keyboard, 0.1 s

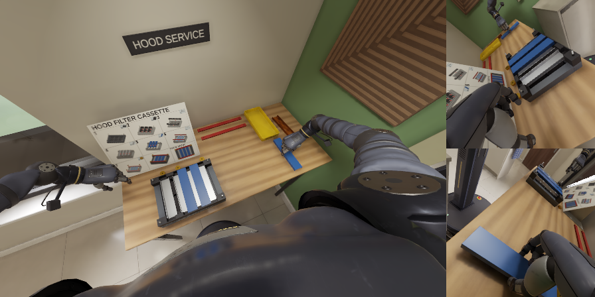R 359 722 422, 0 100 0, -93 0 -38, 25, tips 15 19 124, 15 73 125, 7 44 70, -9 40 62, -20 39 56. L -433 610 198, 0 100 0, -93 0 -38, 40, tips 15 -9 124, 15 -84 126, 6 -44 74, -10 -40 66, -21 -39 60. Base. Head -18 58. Camera 747, 0 85 53, 100 0 0

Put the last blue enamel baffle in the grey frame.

R> a5 r14 s2 x15 middle 0 0 -2 ring 0 0 -1 L> x1
